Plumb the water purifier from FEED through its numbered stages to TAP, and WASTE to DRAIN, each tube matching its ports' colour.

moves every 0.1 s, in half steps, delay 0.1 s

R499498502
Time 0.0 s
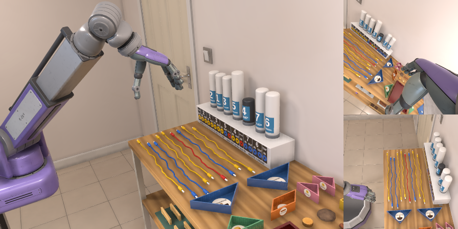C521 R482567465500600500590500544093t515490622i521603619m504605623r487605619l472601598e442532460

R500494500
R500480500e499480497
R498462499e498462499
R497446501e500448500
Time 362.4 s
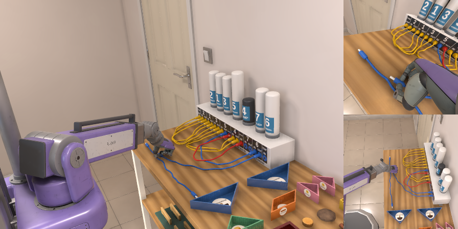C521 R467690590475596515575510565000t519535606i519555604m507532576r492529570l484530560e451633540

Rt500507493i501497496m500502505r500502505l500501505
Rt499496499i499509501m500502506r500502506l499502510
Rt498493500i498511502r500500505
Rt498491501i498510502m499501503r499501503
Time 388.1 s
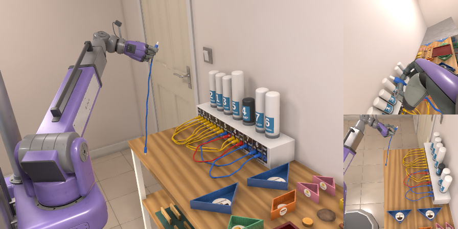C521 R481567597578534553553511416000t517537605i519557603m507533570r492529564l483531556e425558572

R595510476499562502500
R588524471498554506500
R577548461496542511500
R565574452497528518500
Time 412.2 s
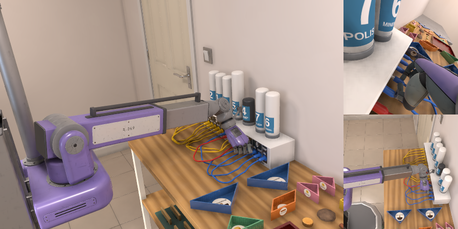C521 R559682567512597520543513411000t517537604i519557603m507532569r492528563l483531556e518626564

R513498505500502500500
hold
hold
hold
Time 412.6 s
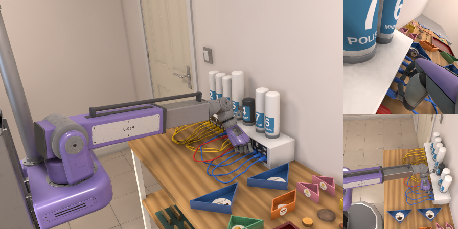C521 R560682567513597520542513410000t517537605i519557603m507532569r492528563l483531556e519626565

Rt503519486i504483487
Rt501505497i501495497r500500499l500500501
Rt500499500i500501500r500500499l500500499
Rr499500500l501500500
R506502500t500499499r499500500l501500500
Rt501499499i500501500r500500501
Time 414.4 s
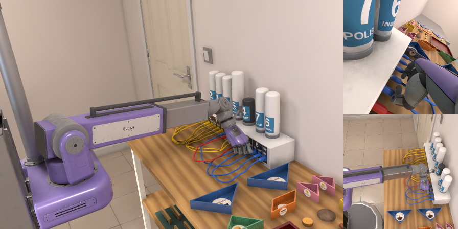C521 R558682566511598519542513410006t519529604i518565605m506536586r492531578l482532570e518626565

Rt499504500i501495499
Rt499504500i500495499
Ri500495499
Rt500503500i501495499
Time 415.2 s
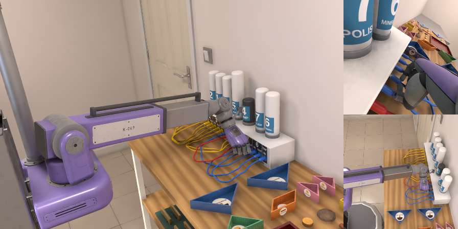C521 R557682566511598519542513410000t517535605i519556604m506536587r492531579l482532570e518626565

Rt503522484i505479483m500498496r500499496l501499496
Rt504527479i506477478m500498496
R503498499t504527478i506477478m500498496r500499496l502499496
R509498504500502500500t505527477m500498496r500499496l501499496
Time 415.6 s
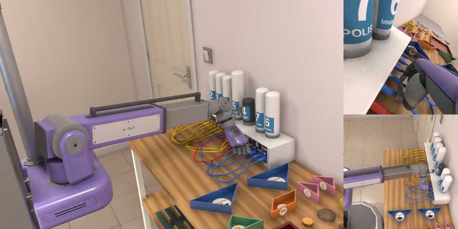C521 R557682566510598519542513410000t517537605i520554602m506535583r492531575l483532567e518626565

R516498508500506500500t505527477m500499496r500499496
R521498512500510500500m500499496r500499496l501499496
R524500516500512500500i506477477m500499496r500499496l501500496
R523500517501512498500m500499496r500499496
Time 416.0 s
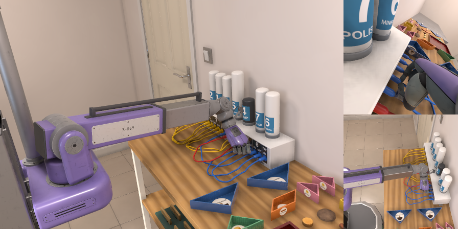C521 R558682566511598518538513408000t516538605i519554603m506533579r492529571l483530562e520626566

R520502516503510499500m500499496r500499496l500500498
Rm500499496r500499496l500500498
hold
R518504515m500500497r500500497l500501499
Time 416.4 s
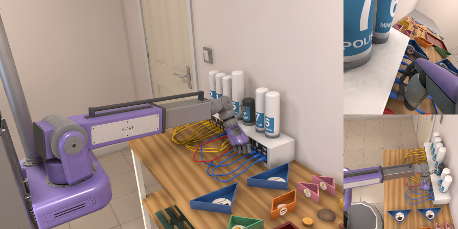C521 R559682567513598518531513406000t513539604i519555603m507532574r492528567l484530558e522626568

R517502517
hold
R515502512500496500500t509525479i507476477r500500498
R507500505500490500500t507517486i504483487m500501503r500501502l500500502
R500500500497488501500t505502496i501498498m500502510r499501506l500500509
R498500499497490501500t504492500i499508502m500502509r499503508l500500511
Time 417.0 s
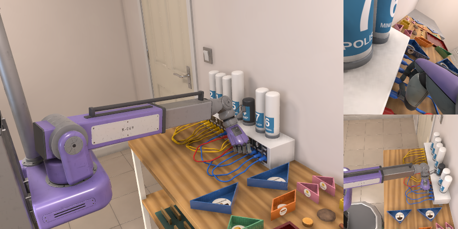C521 R559682567513597519534514407000t513540604i519556603m507532573r492529566l483531557e521626567

R494498498500494500500t504490500i499510502m500503512r499502510l499501511
R488496493502494494500t503490501i498510502
R478496490504494489500t503491502i499505501m500501504r500501503l499501505
R471492487505494487500i499500500m499501502
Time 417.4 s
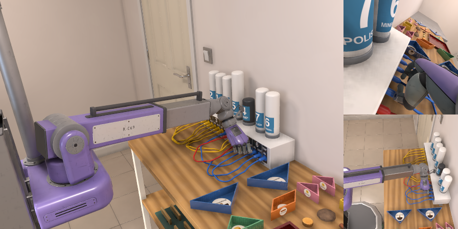C521 R558682567514597520538513408005t518530604i518566605m507535586r491531578l482532569e516626565

R471488485507496488500t500500501i500498500
Rt499503500
R491496495501498496500t499503499
Rt499502499
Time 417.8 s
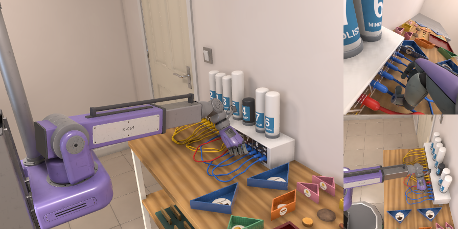C521 R554680565520595523541513410006t518529605i518565605m506536586r491532578l481532571e510625561

hold
Rt500499500
R497494497t500503500i500497500
R492488493t501504498i501496498m500500499r500499499l501500500
R480478497t500499500i500499500m500501500l501501500
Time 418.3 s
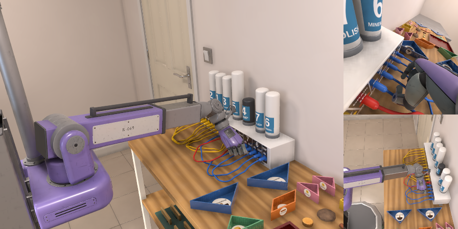C521 R553680565520595523542513410003t518531604i518564605m506536586r491532578l481532571e509625561

R468470505t500501500i500499500
R458468527t500506498i501493497m500500499r500500498l501500499
R450470547t500499500i500499500m500499500r500500499l501500500
R445478573t500500501m500500501r500501500l500500501
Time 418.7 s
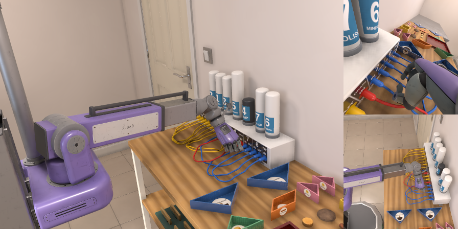C521 R547675567520595523542513410000t518535603i519559603m506536586r491531577l482532570e502620564

R442486596r500500501
R444494607t500500501
R450498605
R464506589i500501500
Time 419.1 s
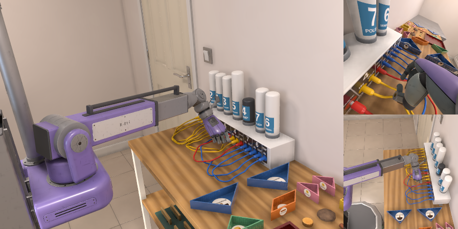C521 R536673586520595522541512410000t518533604i518561604m506536587r491531579l482532570e494619581

R481516572
R501526548
R512528530
R518524513
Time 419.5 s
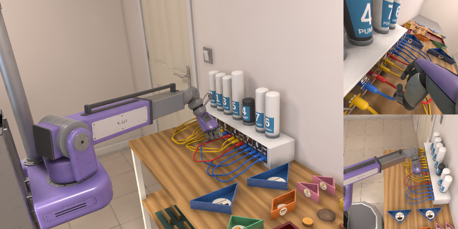C521 R534677599520595522541513410001t518533604i519562604m506536587r491531579l482532571e494623592

R515518506
R508510501
hold
hold
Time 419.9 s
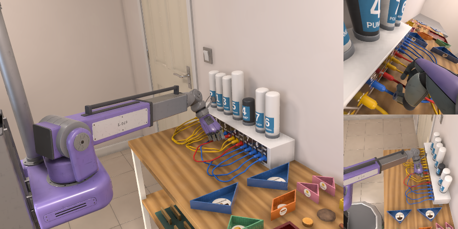C521 R536680601520595523542513410001t518533604i519562604m506536587r491531579l482532571e496625593

R519504505496498511500i500501500
R536512512492498521500t500502500i500499500
R534512511493498519500t500505500i501496500
hold
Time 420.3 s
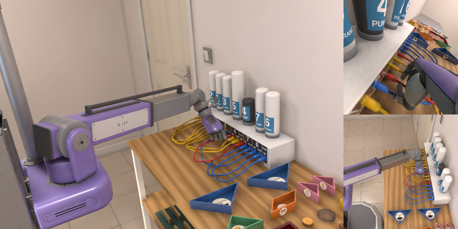C521 R540682602512597520541513410000t518534604i519562604m506536587r491531579l482532571e505626597

R501498498i501495499
Rt500498499i499499499
Rt501507495i501492495m500499498r500499497l501500498
Rt502514491i503486491m500498496r500499496l502499496
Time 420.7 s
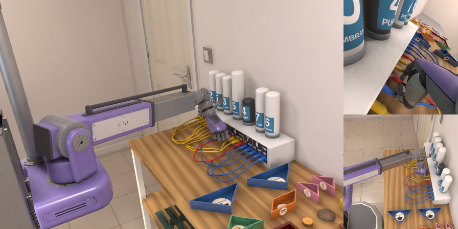C521 R541682602510598519541513410000t517535604i519558604m506536587r491531579l482532570e505626597

Rt502517490i503485490m500498496r500499496
R501498498t503518488i504484488m500498496r500499496l502499496
R507498503500502500500t503521485i504483486m501498496r500499496l502499496
R514498508500504500500t504524482i505481484m501498496r500499496l501499496
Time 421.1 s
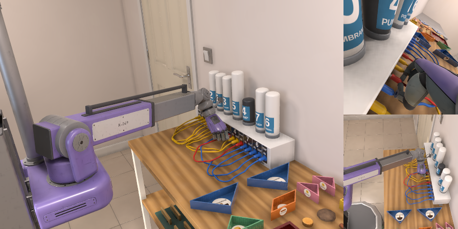C521 R541682602510598519541513410000t517537604i520555602m506534583r492530575l483531566e505626597

R519498512501508498500t505526479i506479482m500499496r500499496l501499496
R523500513501512498500t506527477i506478480m500499496r500499496l501500497
R522502515500512500500i506477479m500499496r500499496l501500497
R524504516500510500500t507527476m500499496r500499496
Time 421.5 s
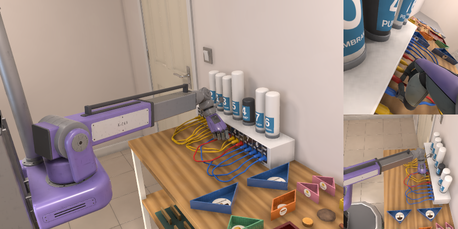C521 R542682603512598519536513407000t515539605i519556603m507532577r492529570l484530561e508626600

R518504513500506500500i506477478m500499496r500499496l500500498
hold
R517504513m500500497r500500496l500501499
R516502515
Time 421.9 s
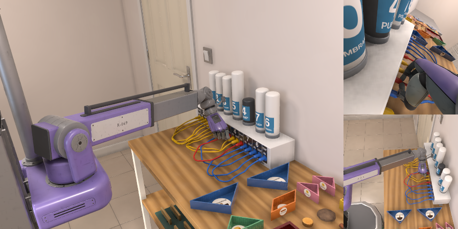C521 R543682604513597518531513406000t513540604i519556603m507531573r492528567l484530558e509626601

R517504513
R515504510t508525478m500501499
R509502504499492502500t507519484i504481486m500501502r500501502l500500502
R501500498497488501500t505505495i501495497m500501507r500500503l500501508
R497500497t504493500i499506501m499503510r499502507l500500510
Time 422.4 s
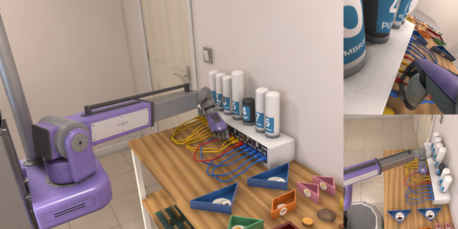C521 R542682603512597519534514407000t514540605i519557603m507532574r492529567l483531559e508626600

R495500496500494500500t503490501i498509502m500502508r499501507l499501511
R489498494501496496500t502490502i498509503
R480496490504494491500t502490503i499505502m500501503r500501503
R473492488505494487500t502493500m499501503r500501503
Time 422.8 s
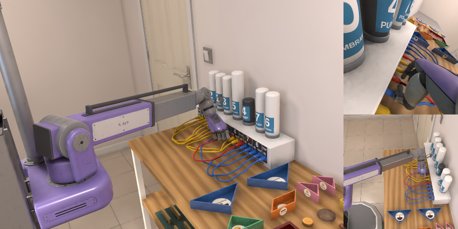C521 R541682603514597520538513408005t518530605i518566605m507535582r492530576l482531569e504626597

R471488485505494487500i500499500l500501502
R479490488504496491500t500500499m500501503
R489494494t499503499m500501503
Rt499504500
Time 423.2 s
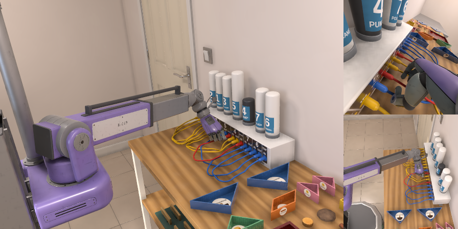C521 R537681601520595523542513410008t518528604i518565605m506536585r492531578l481532570e497626593

hold
hold
R495492496t500496500i500504500
R488486491t499492500i499508500
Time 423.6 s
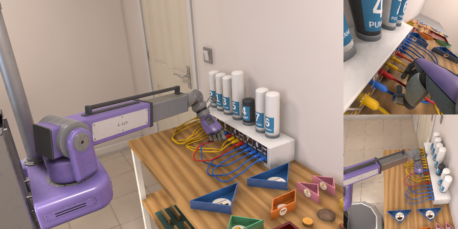C521 R537680601520595523542513410006t518530604i518566605m506536586r492531578l481532570e497625593

R476474484t499491501i499509500
R466466477i499507500
R452456463
R439452451
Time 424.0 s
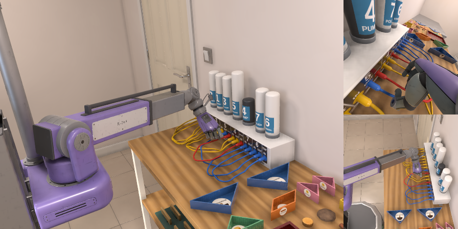C521 R532676598520595523542513410019t517522605i517575605m506536586r492531578l481532570e493622591

R429452439
R425456433
R424458429498500499500
R424458429
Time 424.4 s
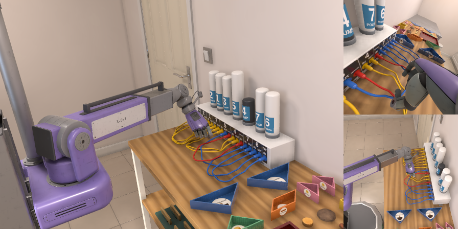C521 R517666585520595523542513410020t517521605i517575605m506536586r492531578l481532570e477613577

R423458426
R423458426
R423458426497500501500
R427458434
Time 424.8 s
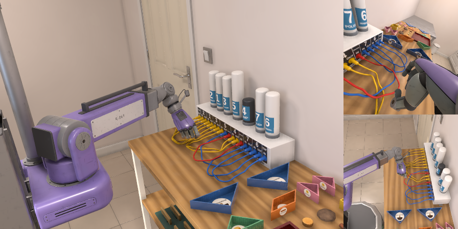C521 R502658572520595522542512410020t517521605i517575605m506536586r492531578l481532570e463606563

R445464458
R469470486498502499500
R486480503
R494486504
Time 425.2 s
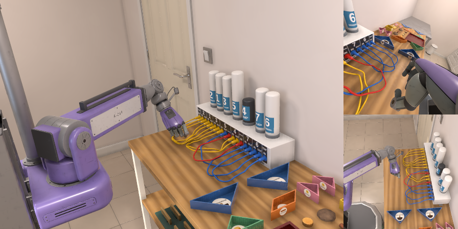C521 R495653567521595521542511410020t517521605i517575605m506536586r492531578l481532570e456603558

R497492501
hold
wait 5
R501500496
hold
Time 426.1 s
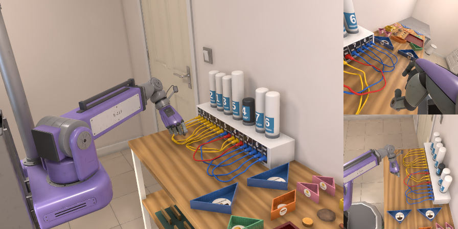C521 R494652567521596521541511410020t517521605i517575605m506536586r492531578l481532570e456601559

hold
hold
hold
hold
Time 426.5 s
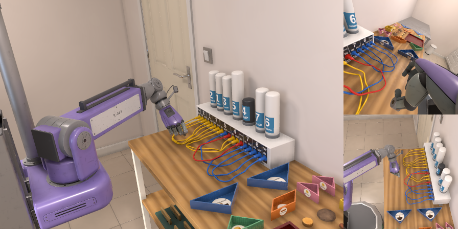C521 R494652567521596521541511410020t517521605i517575605m506536586r492531578l481532570e456601559

hold
hold
hold
hold
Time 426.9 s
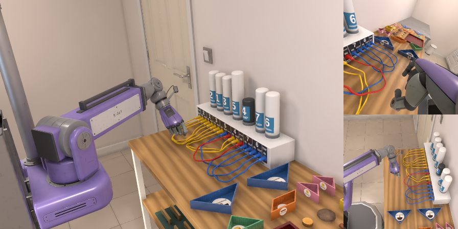C521 R494652567521596521541511410020t517521605i517575605m506536586r492531578l481532570e456601559

done
